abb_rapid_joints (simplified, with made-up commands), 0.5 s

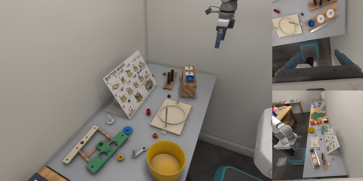R joints 30 8 102 0 70 -30, 452 -230 374, 0 0 -100, 0 -100 0, 110. Torso joints 527. Base. Camera 322 739 741, 47 -65 -60, -84 -54 -7
MoveAbsJ [30.3,8.1,101.8,0.0,70.0,-30.3], v10, fine, tool0;
g_MoveTo 110.0;
Set_torso [526.8];
Set_base [0.0,0.0,0.0];

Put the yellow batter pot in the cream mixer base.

MoveAbsJ [30.1,8.1,101.9,0.0,70.0,-30.1], v300, fine, tool0;
Set_base [32.7,1.3,10.0];
